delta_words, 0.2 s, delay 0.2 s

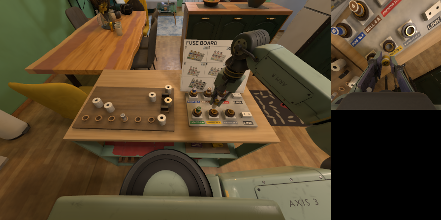R 240 392 343, -1 100 0, 76 0 -65, 20. Base. Head 1 53. Camera 537, 0 80 60, 100 0 0

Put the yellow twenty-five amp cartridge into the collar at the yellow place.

R right 19 down 27 away 2 tipaway 0 close 5 B500500500
